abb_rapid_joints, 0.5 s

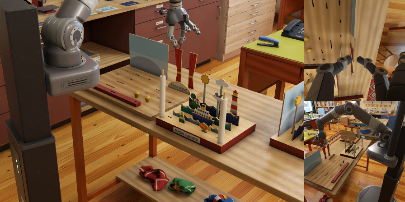R joints -28 50 -11 70 -8 63 -17, 724 266 243, 11 3 -99, 95 28 12, 14, tips 0 -20 176, 30 125 157, 0 18 178, -30 125 157. Torso joints 874. Base. Camera -412 -1423 917, 45 77 -44, 86 -50 0
MoveAbsJ [-28.5,50.4,-11.0,69.8,-7.6,63.1,-16.7], vmax, fine, tool0;
g_MoveTo 13.8;
Set_thumb [0.0,-19.5,175.8];
Set_index [30.3,125.1,156.6];
Set_middle [0.0,17.6,177.9];
Set_ring [-30.3,124.6,157.0];
Set_torso [873.7];
Set_base [0.0,0.0,0.0];

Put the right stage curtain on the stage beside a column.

MoveAbsJ [-28.5,50.6,-10.9,70.3,-7.1,61.8,-16.3], vmax, fine, tool0;
g_MoveTo 13.7;
Set_thumb [0.0,-19.6,175.9];
Set_index [30.3,125.0,156.5];
Set_middle [0.0,17.5,178.6];
Set_ring [-30.3,123.7,157.6];
Set_base [-0.1,0.0,0.0];
